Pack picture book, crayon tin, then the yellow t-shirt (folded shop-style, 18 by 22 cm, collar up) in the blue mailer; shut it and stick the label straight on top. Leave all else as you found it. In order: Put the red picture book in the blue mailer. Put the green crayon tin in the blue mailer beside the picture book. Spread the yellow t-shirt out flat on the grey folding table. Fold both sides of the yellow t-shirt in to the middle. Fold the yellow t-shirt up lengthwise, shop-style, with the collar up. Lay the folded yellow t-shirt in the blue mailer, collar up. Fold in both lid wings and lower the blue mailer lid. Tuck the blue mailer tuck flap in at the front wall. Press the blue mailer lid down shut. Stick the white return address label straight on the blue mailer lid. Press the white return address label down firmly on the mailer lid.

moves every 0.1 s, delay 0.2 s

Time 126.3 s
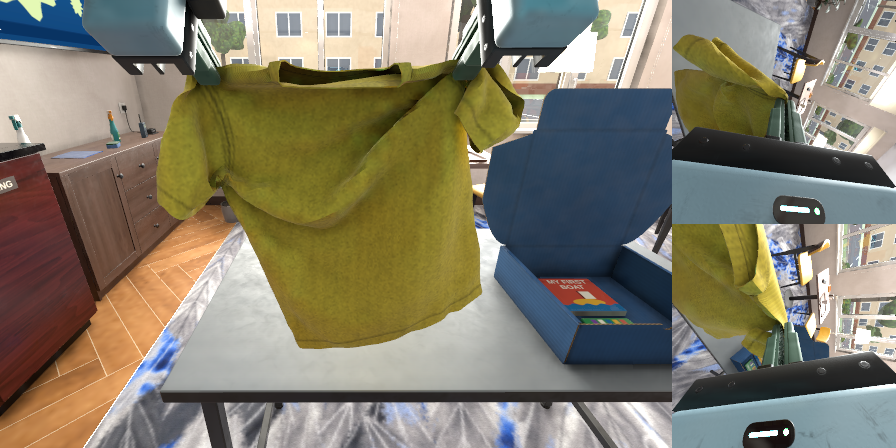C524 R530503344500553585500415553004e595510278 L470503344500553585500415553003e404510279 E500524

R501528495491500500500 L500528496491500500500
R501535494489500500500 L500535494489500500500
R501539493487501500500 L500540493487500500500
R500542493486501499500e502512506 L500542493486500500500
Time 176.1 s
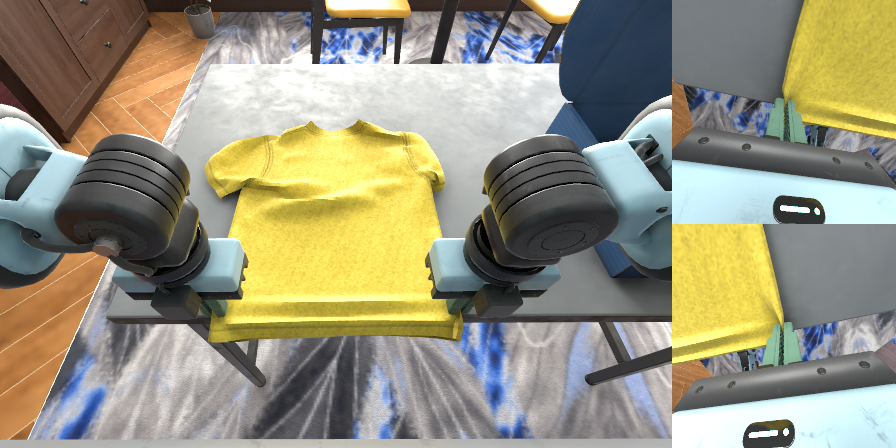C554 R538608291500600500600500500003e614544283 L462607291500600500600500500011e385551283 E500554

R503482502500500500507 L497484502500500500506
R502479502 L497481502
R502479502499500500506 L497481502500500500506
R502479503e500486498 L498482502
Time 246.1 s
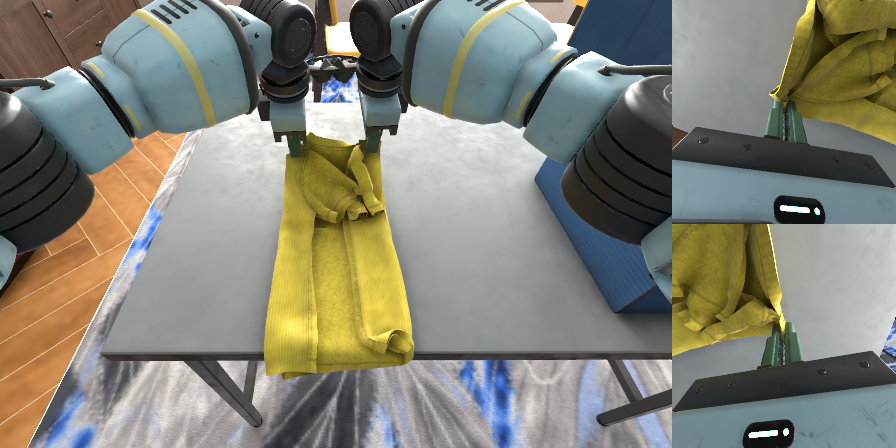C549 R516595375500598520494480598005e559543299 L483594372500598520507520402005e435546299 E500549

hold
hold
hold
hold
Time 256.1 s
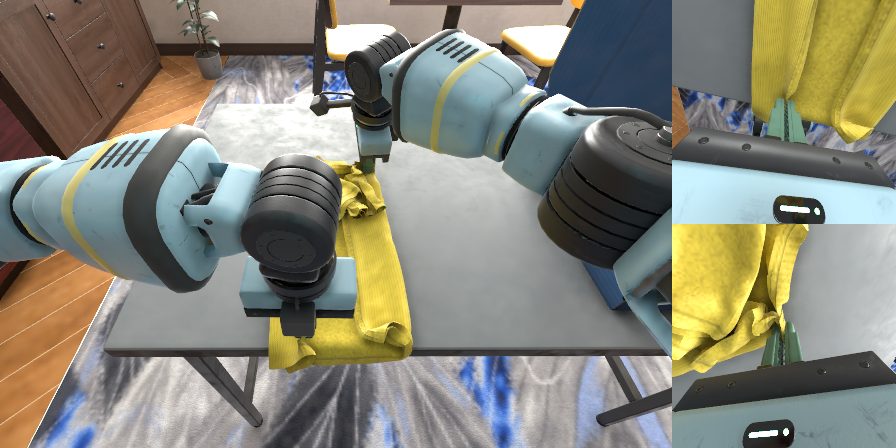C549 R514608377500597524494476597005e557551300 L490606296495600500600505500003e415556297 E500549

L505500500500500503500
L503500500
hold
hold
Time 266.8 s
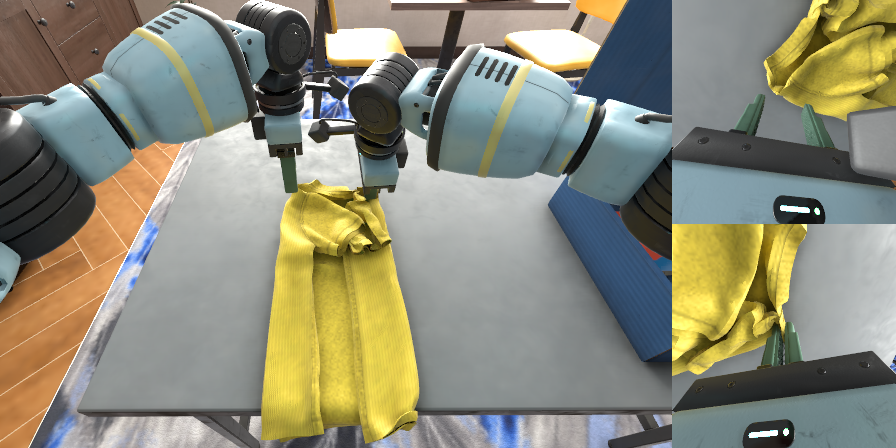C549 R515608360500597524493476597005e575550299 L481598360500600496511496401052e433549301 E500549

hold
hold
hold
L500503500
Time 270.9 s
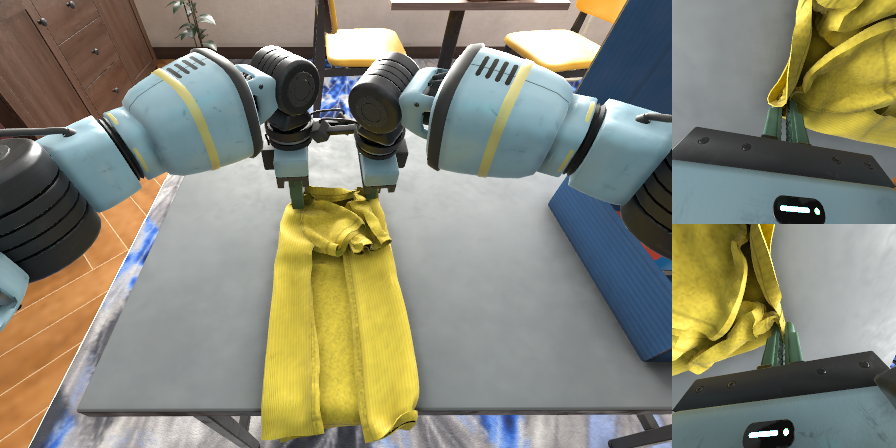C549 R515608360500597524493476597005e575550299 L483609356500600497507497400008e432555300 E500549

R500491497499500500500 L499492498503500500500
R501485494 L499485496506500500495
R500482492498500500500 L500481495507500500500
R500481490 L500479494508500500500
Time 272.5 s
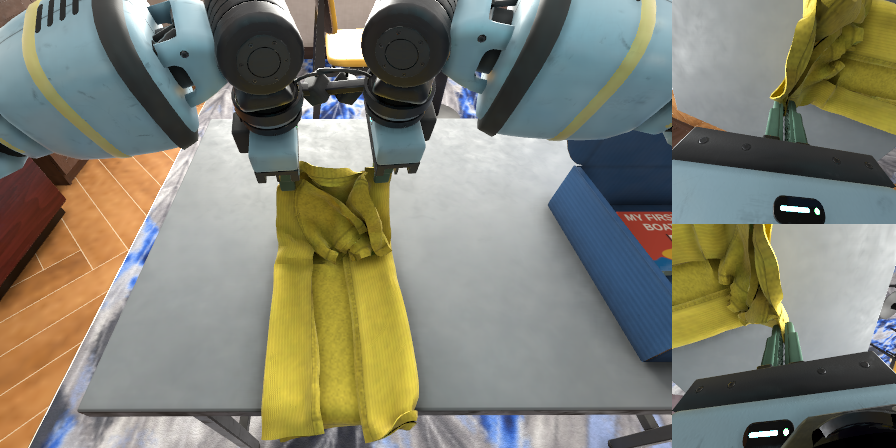C549 R515582342500596529493471596005e586537296 L483582339500597526507526404005e412544297 E500549

R501488482503500500500 L501486482504500500500e493489497
R501488482503500500500 L501487482504500500500
R501488481504500499500 L501488481504500500500
R501489481504501499500 L501488480504500500500
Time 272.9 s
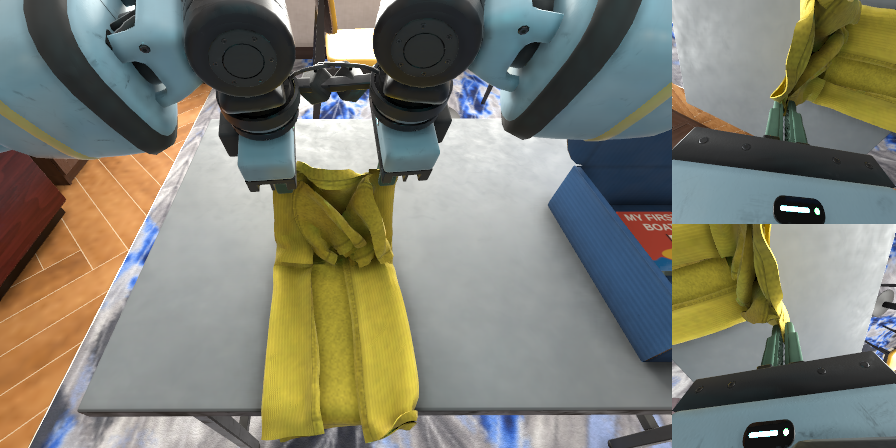C549 R515576334500594533493467594005e589534295 L484576331500595532507532406005e410540296 E500549

R501489480504500500500 L500488480504500500500
R501489480503500500500e505490496 L500488480504500500500e497484497
R501491480503500500500e504489496 L501489479504500500500e497477495
R500492481503500500500 L501491481503500500500e499482496
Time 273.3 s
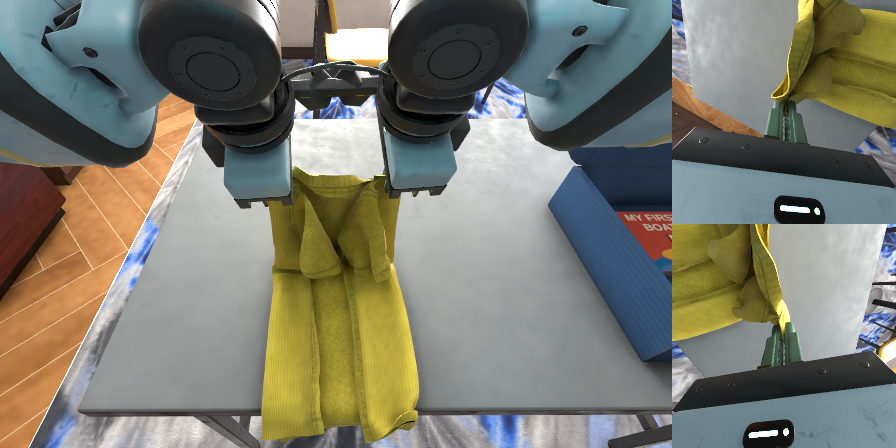C549 R516571325500592539493461592005e591530293 L484570322501592538507538408005e408537295 E500549

R500493483503500500500 L501493483503500500500e500490498
R501496487503500500500 L501495487e503496500
R501497492 L501496492502500500500e502497500
R500499496 L500499496
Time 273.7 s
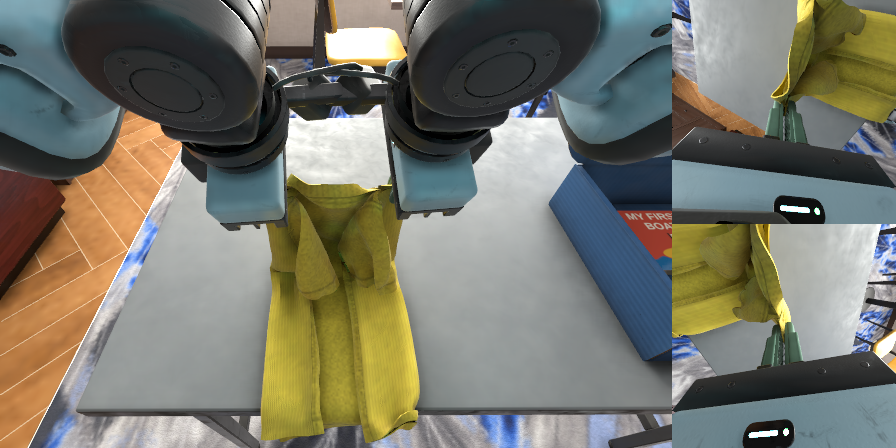C549 R516567317500590543493457590005e592526292 L484566314501590543507543410005e407530294 E500549

hold
hold
L500500500
hold
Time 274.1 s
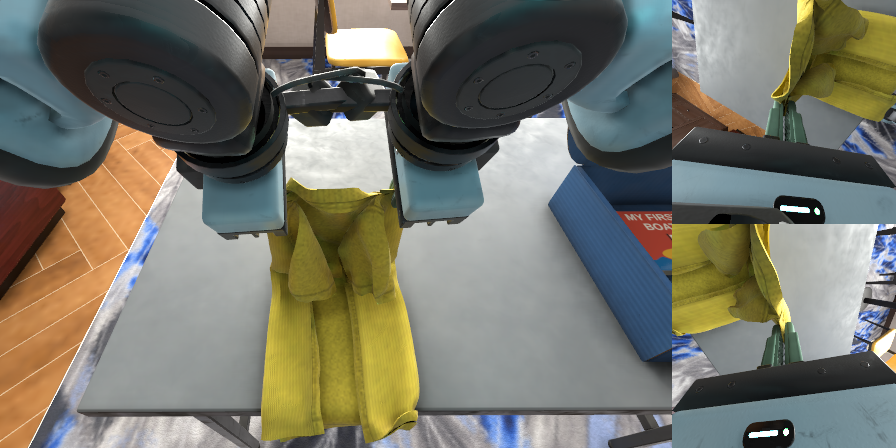C549 R516567315500590544493457590005e592525292 L484566313500590544507544410005e407529294 E500549

R500501500501500500500
hold
R500500501 L500500501
R500500502 L500500502 B499500500
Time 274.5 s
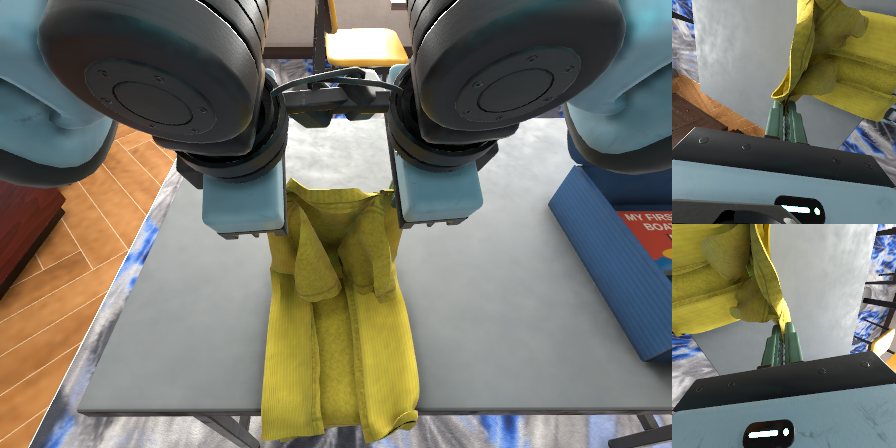C549 R516567315500590544493456590005e592525292 L484566313500590544507544410005e407529294 E500549

R500500503 L500500503 B497500500
R500500503 L500500503 B496500500
R500499504 L500500504 B495500500
R500499506 L500500505 B495500500
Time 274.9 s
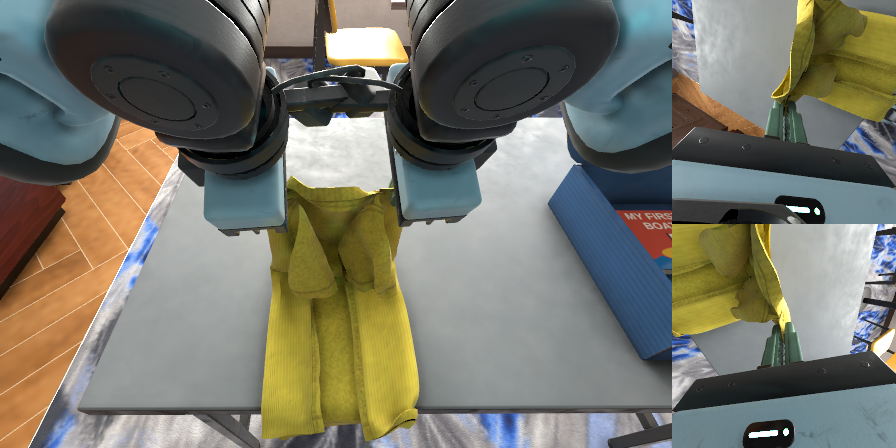C549 R516567316500590544493456590005e592525292 L484566314500590544507544410005e407529294 E500549

R500500506 L500500506 B494500500
R500500507 L500500508 B493500500
R500500508 L500500508 B492500500
R500500508 L500499508 B491500500
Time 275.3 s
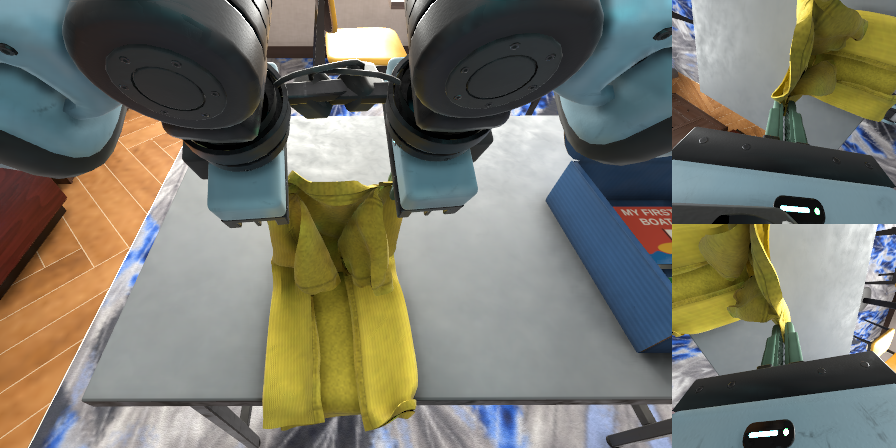C549 R516567319500590544493456590005e592526292 L484566316500590544507543410005e407529294 E500549

R500500509 L500500510 B490500500
R500499510 L500500510 B489500500
R500499511 L500500511 B489500500
R500500512 L500499512 B488500500
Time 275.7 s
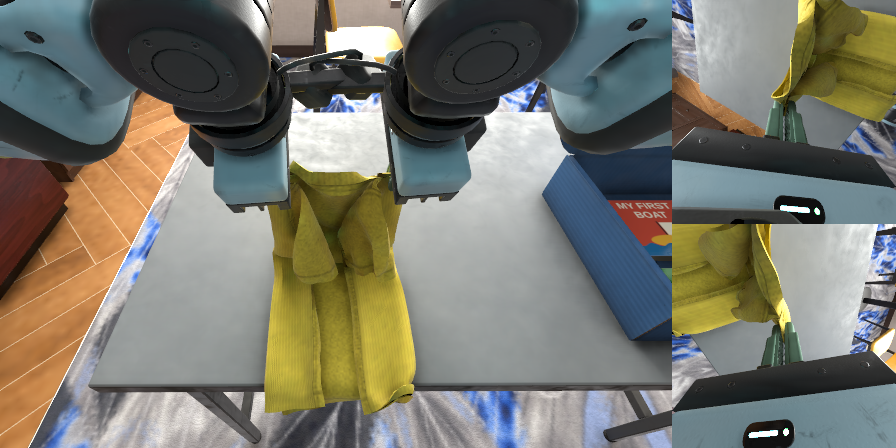C549 R516567323500590544493456590005e592526293 L484566320500590544507543410005e408530294 E500549

R499500513 L500500513 B488500500
R499500513 L500500513 B487500500
R500500513 L500499513 B486499500
R500500514 L500499514 B485499500
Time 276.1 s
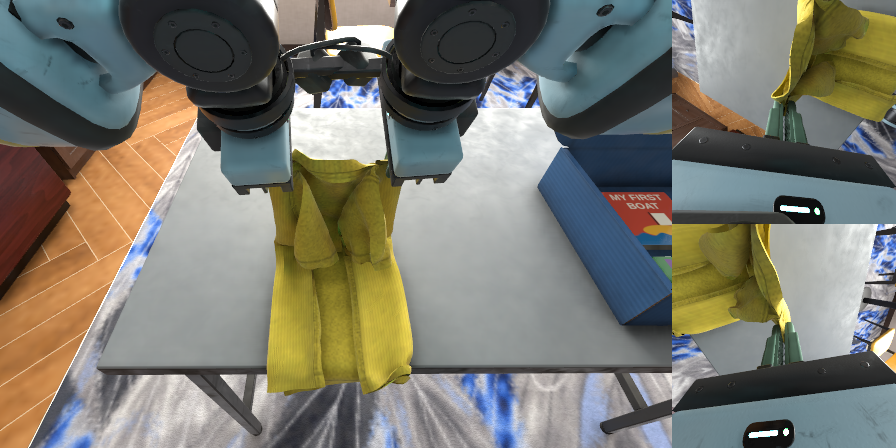C549 R516567328500590544493456589005e591527293 L484566326500590544507543410005e408531295 E500549

R500499514 L500500514 B485500501
R500499514 L499500515 B485500501
R499500516 L499500516 B484500500
R500500516 L500500516 B484500500
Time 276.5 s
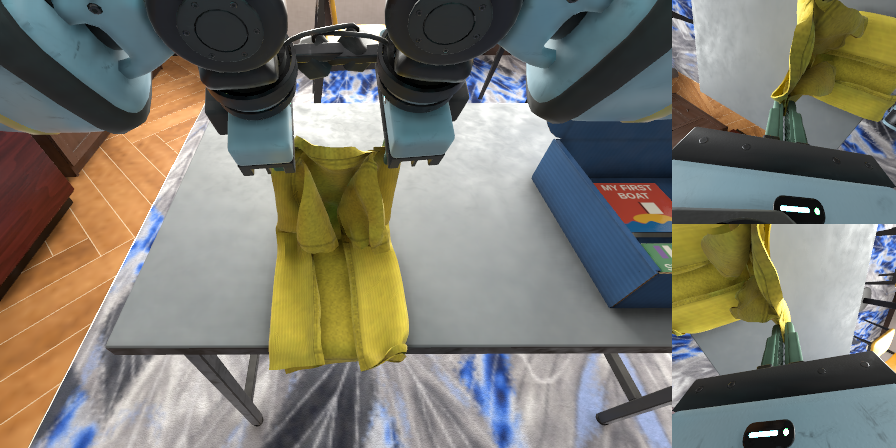C549 R516567334500590544493456589005e590528294 L484566332500590544507544410005e409531296 E500549

R500500516e496498501 L500500516e504498501 B484500500
R499500516 L500500516e504498501 B484500500
R499499517500500500500 L500500517e504499501 B483500500
R500500517 L500500517 B483500500
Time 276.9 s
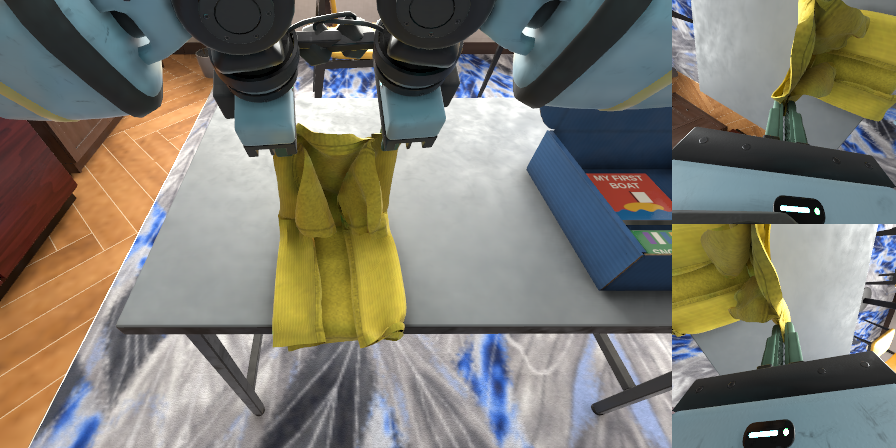C549 R516567341500590544493456589005e589529295 L484566339500590544507543410005e410532296 E500549

R500499516 L500499517 B483500500
R500499516 L500499517 B483500500
R500500517 L499501517 B482500500
R500500517 L500500517 B482500500
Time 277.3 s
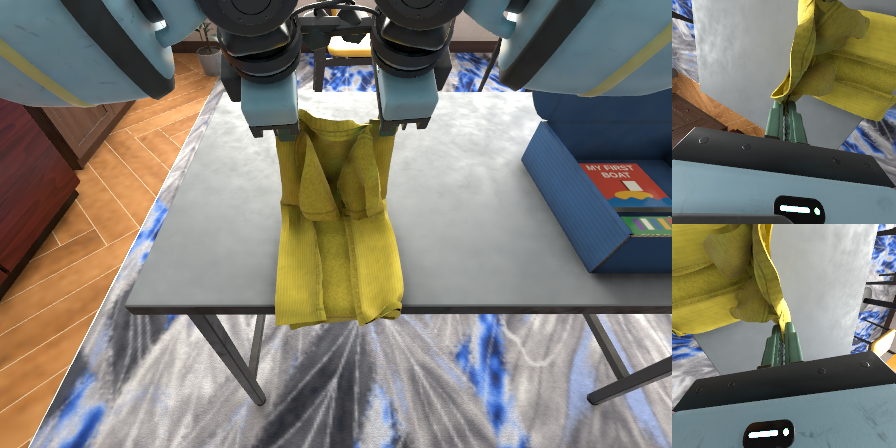C549 R516567349500590544493456590005e586529296 L484566346501590543507543410005e412532297 E500549

R500500517 L500499517 B483499500
R500500517 L500499516 B484499500
R500501517 L500501517 B483500500
R499500516 L499500516 B483500500
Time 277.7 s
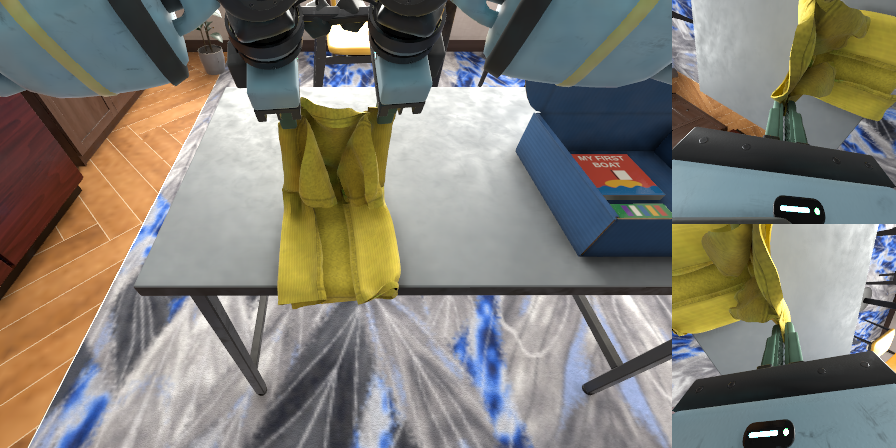C549 R516567356500590544493456589005e583530297 L484566354501590543507543410005e415532298 E500549

R499499515 L499499516 B484500500
R500499515 L501499515501500500500 B485500501
R501501516500500501500e491497502 L500501516 B484500500
R499500515 L499500515e508496501 B485500500
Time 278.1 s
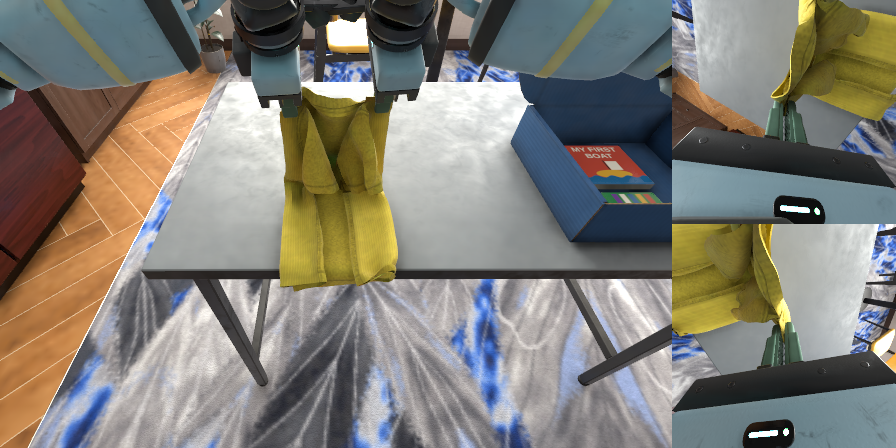C549 R516567363500590544493456589005e579530298 L484566361501590544507543410005e418533299 E500549

R499498513 L500498514e508497501 B486500500
R500500514 L500499514e509500502 B486500500
R500502514 L500502514e510500502 B486500500
R500500513 L500500513 B487500500
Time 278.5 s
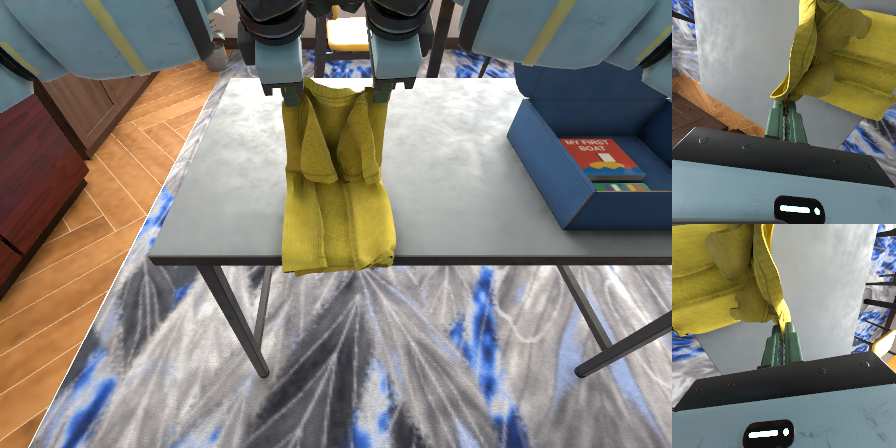C549 R516567370500590544493456590005e576529298 L484566367501590544507544410005e422532299 E500549

R500499511 L500498511 B488500500
R499500511 L500500511 B489500500
R500500511 L500500511 B489500500
R500500510 L500500510 B490499500
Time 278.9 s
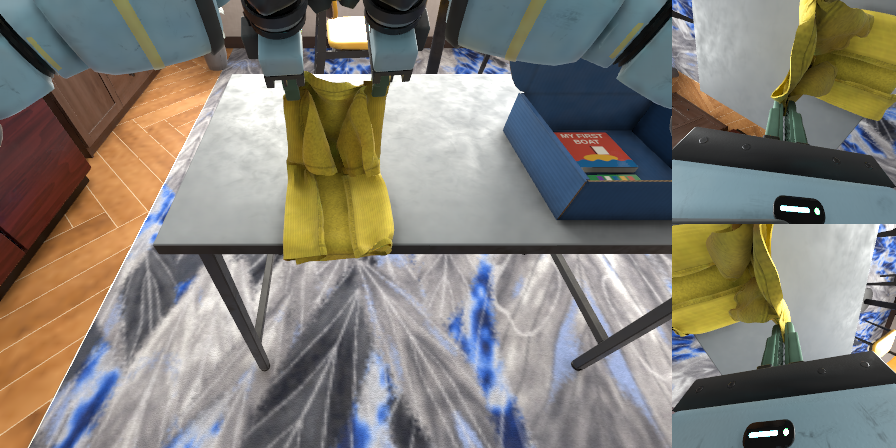C549 R516567375500590544493456590005e571530299 L484566373501590544507544410005e426532300 E500549

R500499509 L500499509 B491499500
R500499508 L500500508 B492500501
R500500508 L500501508 B492500500
R499500507 L499500507 B493500500
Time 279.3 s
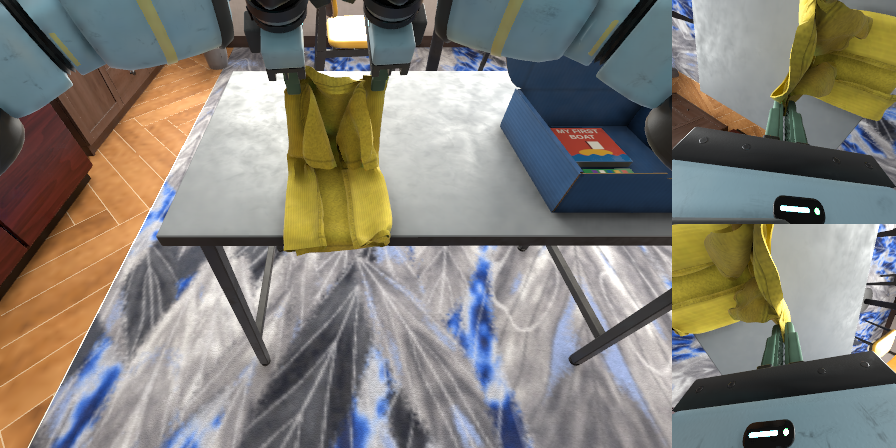C549 R516567379500590544493456589005e567531299 L484566377501590544507544410005e429533300 E500549

R500500505 L500499505 B494500500
R500500504 L500499505 B495500500
R500500504 L500500504 B496500500
R500500503500500500500 L500500503
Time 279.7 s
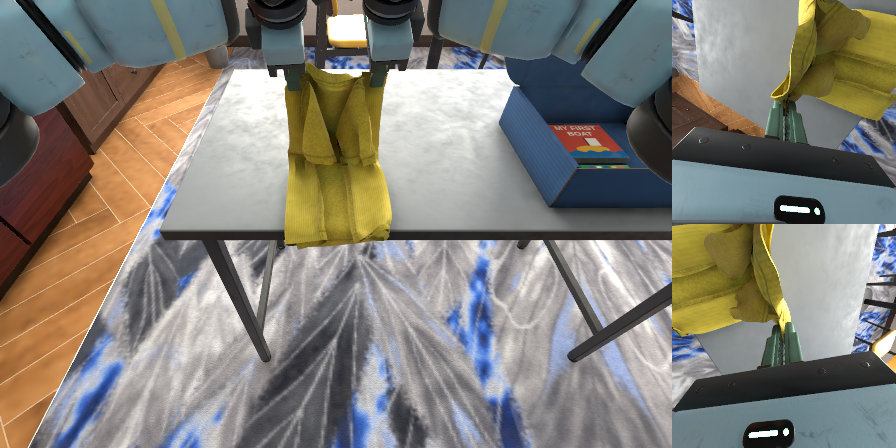C549 R516567382500590544493456589005e564531299 L484566379501590544507544410005e432533300 E500549

R500500502 L500500502 B498500500
hold
hold
hold
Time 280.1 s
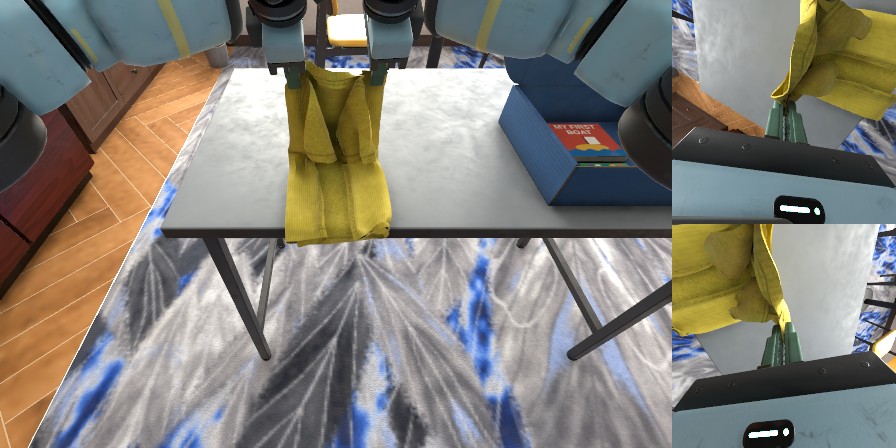C549 R516567383500590544493456590005e563531299 L484566380501590544507544410005e434533299 E500549

R500500501
hold
hold
hold
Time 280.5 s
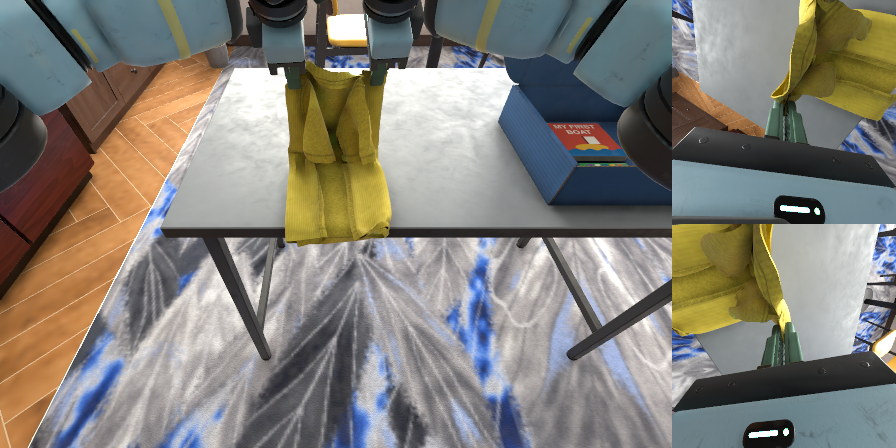C549 R516567383500590544493456590005e563531299 L484566380501590544507544410005e434533299 E500549

hold
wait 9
R500503498 L500503498
R500505495 L500506495
R501508492501500500500 L500508493501500500500
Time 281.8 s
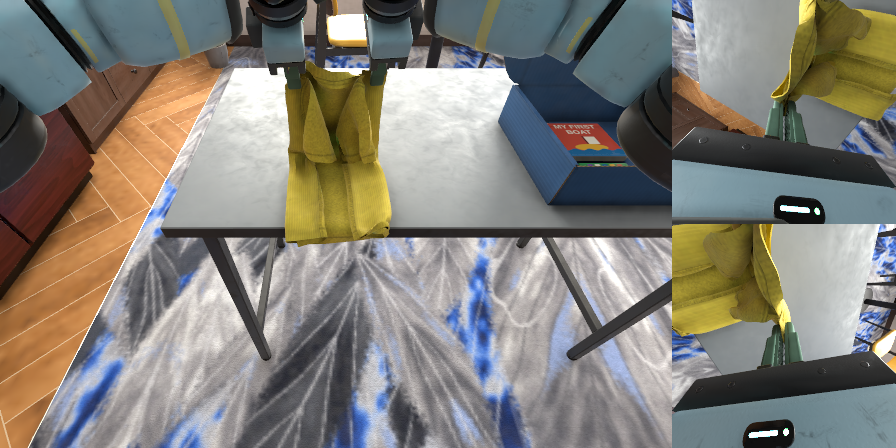C549 R516567383500590544493456589005e563531299 L484566380501590544507544410005e434533299 E500549

R501510490 L500510492
R501513489501501500500 L500512490501500500500
R500513489501501500500 L501513489501501500500
R500513488501500500500 L500513489502501500500
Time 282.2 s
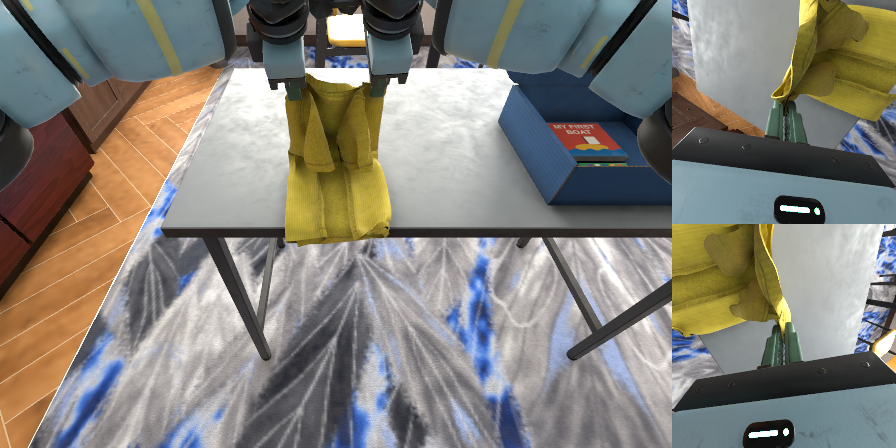C549 R516571379500589545493455589005e567532299 L484570377501589545507545411005e430535300 E500549

R500512487501500501500 L500513489
R501513487 L500513488501500500500
R501513488502500500500 L501513489501500501500
R500512488 L501513489501500501500
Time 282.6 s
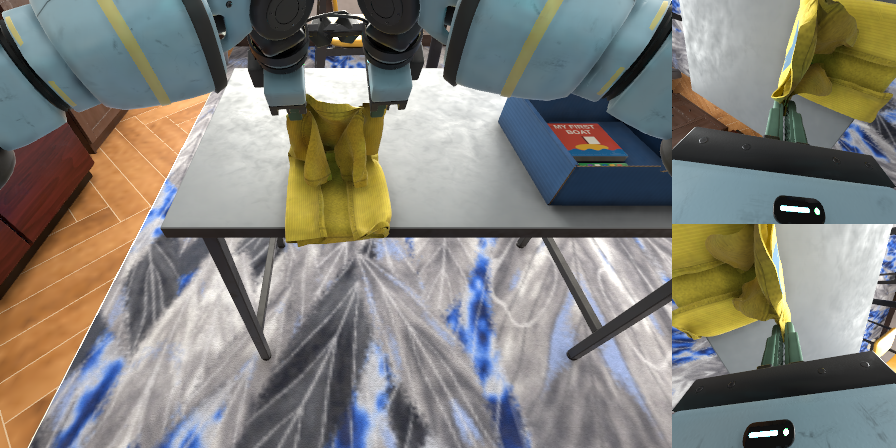C549 R516576374500588547494453588005e574535299 L484575372501588547506547412005e424538299 E500549

R500512487501501500500 L500513488501500500500
R501513487501501500500 L499512488501500500500
R501513487e510502498 L500512488501501500500
R501512487501500500500 L501512488502500500500e491504498
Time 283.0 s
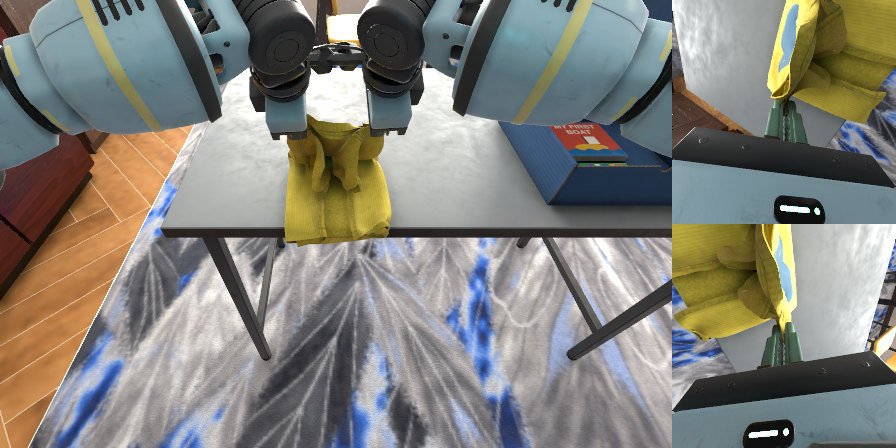C549 R516582368500588548495452587005e579538298 L484581367500588548506548413005e420541299 E500549

R500511488502500500500 L501512488502500500500e494502499
R500511488503500500500 L501512488502500500500
R500511488503500500500 L500512489503500500500
R500512487504500500500 L500511489504500500500
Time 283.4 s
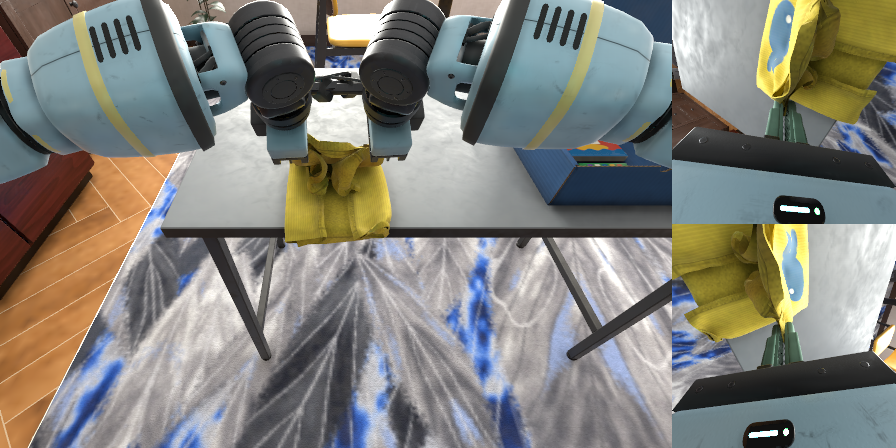C549 R516587363500586550495450586005e583539297 L485586362500586550505550414005e416543298 E500549

R501512487504500500500 L500511489504500500500
R501511487504500500500 L500511488504500500500
R500511488504500500500 L501511488504500500500
R500512488504500500500 L501511488504500500500
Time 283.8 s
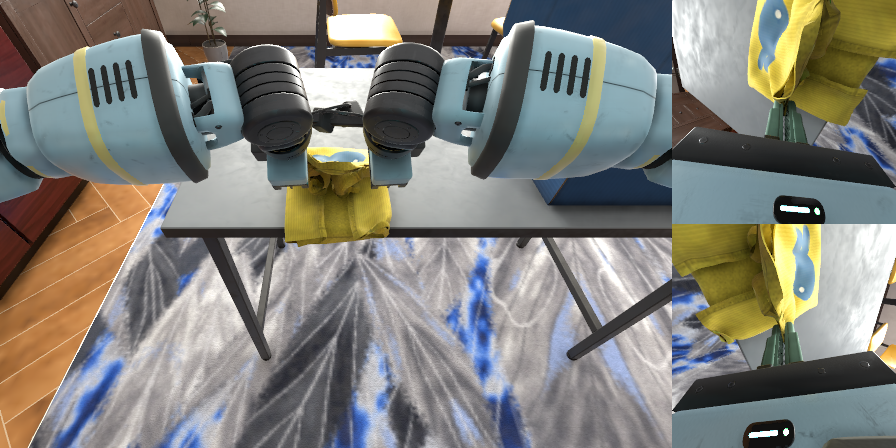C549 R516592357500584555495446584005e587542297 L484591358500584555505554416005e413546297 E500549

R500511487504500500500 L500511488504500500500
R500511487504500500500 L500511488504500500500
R501511487504500500500 L500511487504500500500
R501511487504500500500 L500510487503500500500
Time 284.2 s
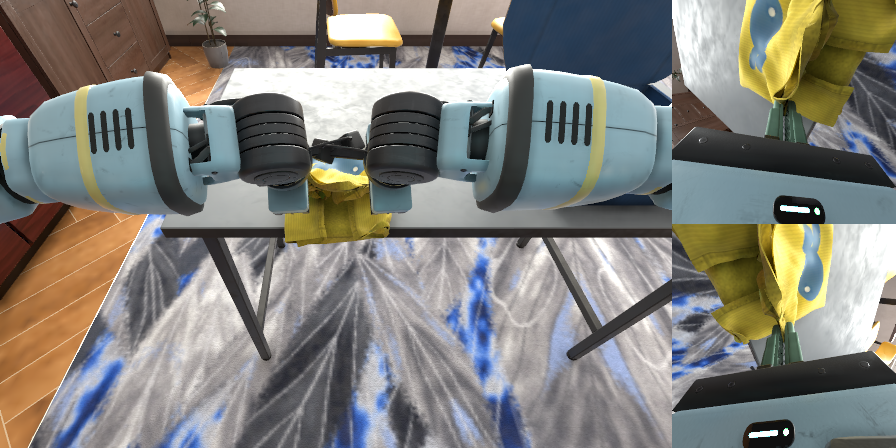C549 R516597351500580560495440580005e589545296 L485596352500580560506560420005e410549297 E500549

R501510487504500500500 L500510488503500500500
R500509488504500500500 L500509489504500501500
R500508490503500500500 L501508490e500502500
R500507492502500500500 L501506492502500500500
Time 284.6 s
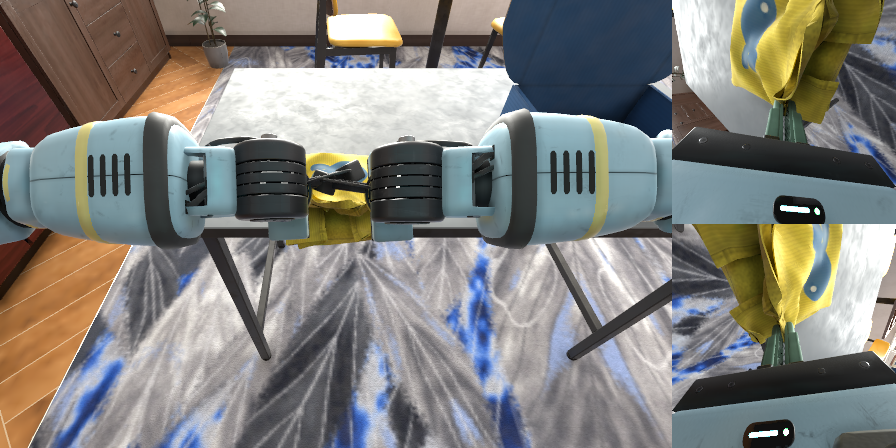C549 R517602345500576565495435576005e591548295 L485601347500577564505564423005e409552296 E500549

R500504495 L500504495502500500500
R500502497501500500500
hold
hold
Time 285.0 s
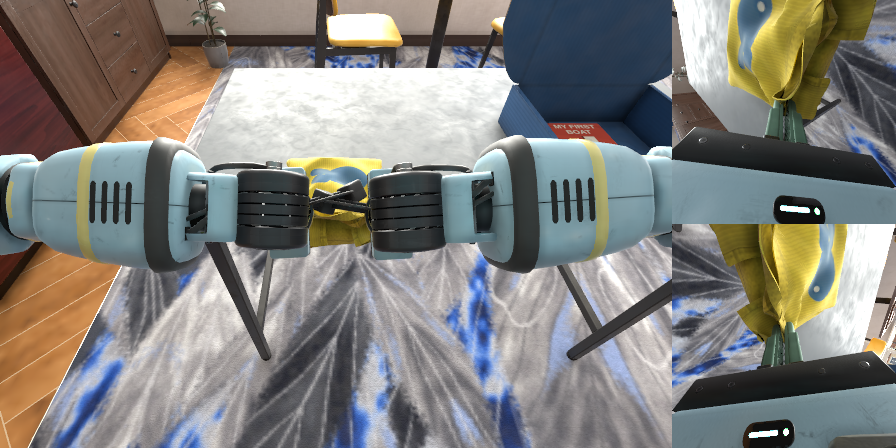C549 R516604342500575567495434575005e592550295 L485603343500574567505567426005e408553296 E500549

hold
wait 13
R500500500502500500500 L500501499502500500500
R500501499504500500500 L500501498504500500500
R500502497506500500500 L500501497506500500500
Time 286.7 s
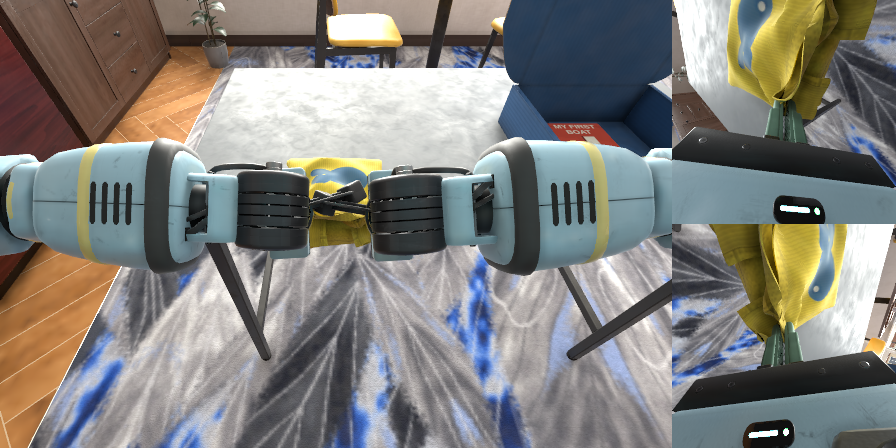C549 R516604342500574567495433574005e592550295 L485603344500574567505567426005e408553296 E500549

R500502496507500500500e499501500 L500501497507500500500
R500501496508501500500 L500502497508500500500
R500501496509500500500 L500502496509500500500
R500502496508500500500 L500502495508500500500
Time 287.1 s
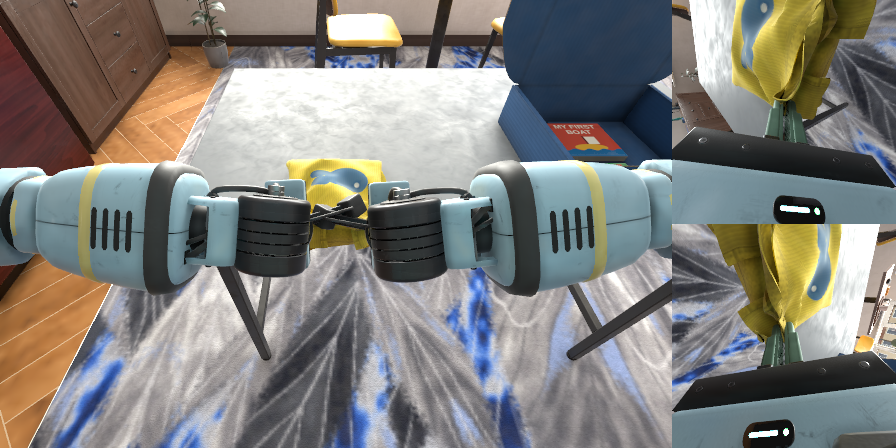C549 R516605341500569572495428569005e592552295 L485603343500569572505572431005e408555295 E500549

R500501497507500500500 L501501496507500500500
R500500498505500500500 L500500498505500500500
R500501498503500500510 L500500498503500500510
R500500499502500500504 L500500499502500500504
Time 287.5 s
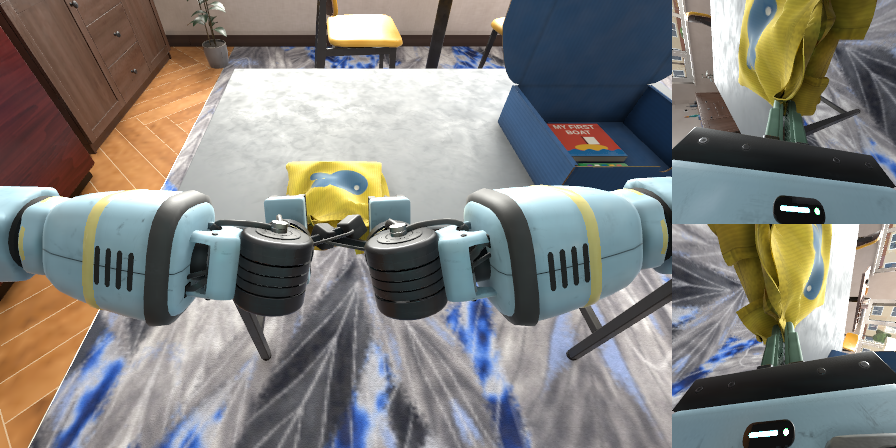C549 R516605339500559581495420559005e591554295 L485604341500559580505580441005e408557295 E500549

R500500499501500500504 L500500500501500500504
R500499500
L500499500
hold
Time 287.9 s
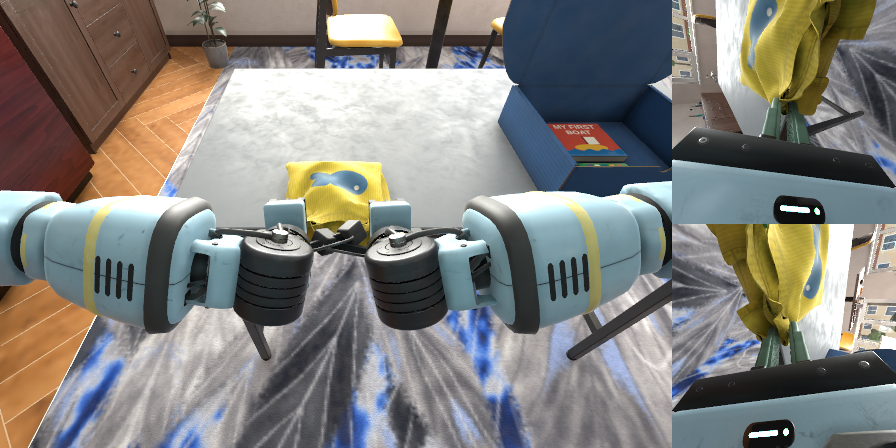C549 R517606339500557582495418557015e591555295 L485604340500557582505582443015e409558295 E500549

R500500500500500500507 L500499500500500500507
hold
hold
hold
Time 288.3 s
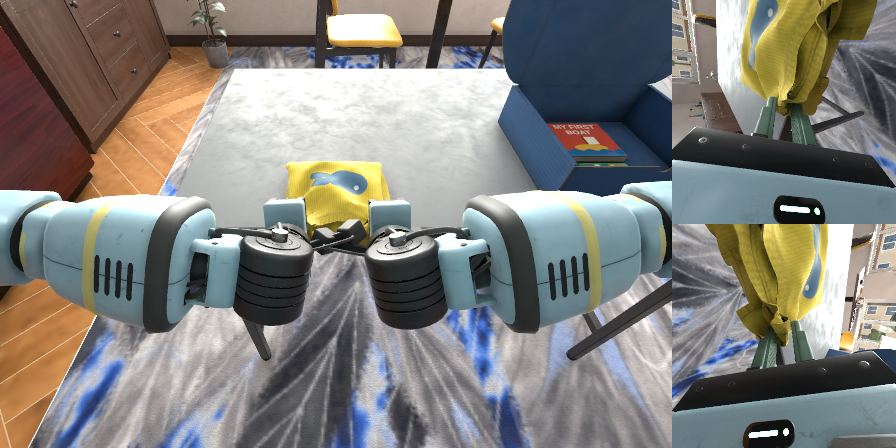C549 R517605339500557582495418557022e591554295 L485604340500557582505582443022e409558295 E500549

R500499500
R500499498501500500500 L500499498501500500500
R500498495502500500500 L500498495502500500500
R500497492503500500500 L500497492503500500500
R500496490504500500503 L500497489504500500500
R500497488505500500500 L500497488505500500500e502500501
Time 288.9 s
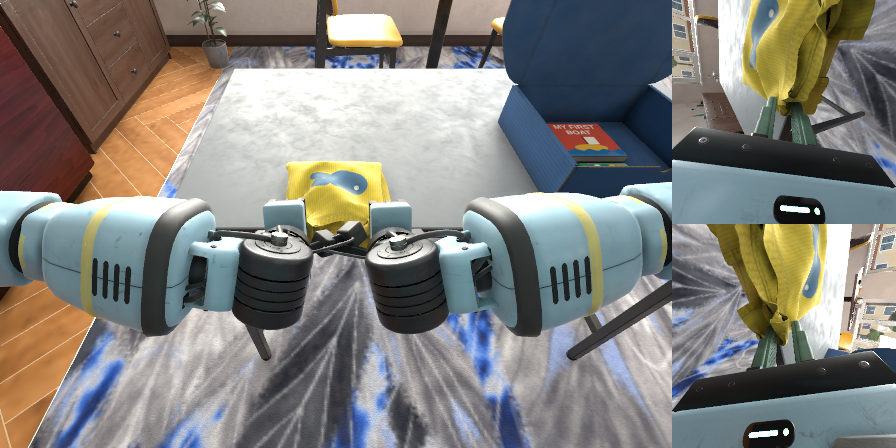C549 R517605338500556583495417556022e591555295 L485603339500556583505583444022e408558295 E500549

R500497488506500500500 L500497488506500500503e502501501
R500498488506500500500 L500497488506500500500e503502501
R500498488505500500500 L500498486505500500500
R500498488505500500500 L500498487505500500500
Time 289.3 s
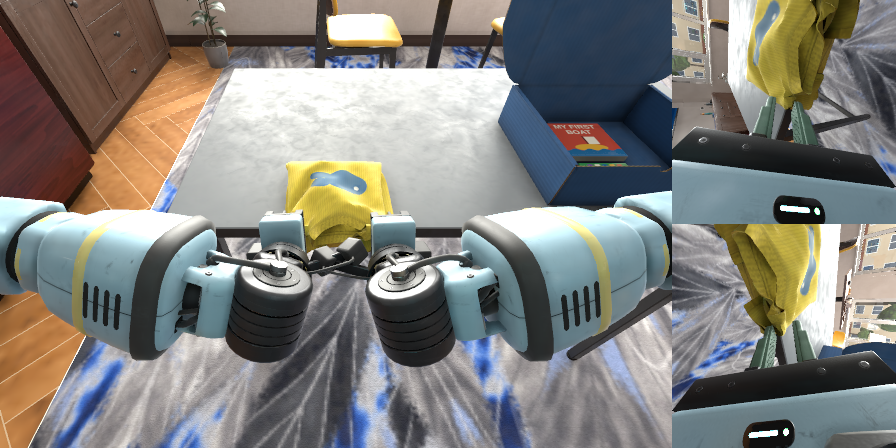C549 R516603333500550587495414550025e590556295 L485602335500550587505587450025e409558295 E500549

R500499487506500500503e494502502 L500499487505500500503
R501499487506500500500 L500499487505500500500
R501498488505500500500 L499499487505500500500
R501499489504500500500 L499499488505500500500
